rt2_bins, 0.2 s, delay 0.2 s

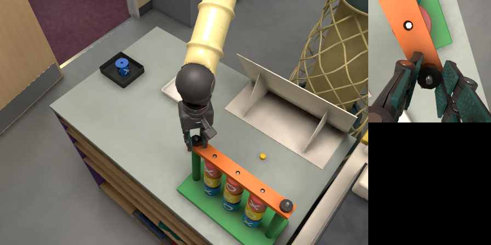R 981 -285 269, 0 0 -100, 66 -75 0, 28. Camera 1402 -37 1045, -48 -32 -82, -52 85 -3

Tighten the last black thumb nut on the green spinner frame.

0 128 128 128 128 128 46 254
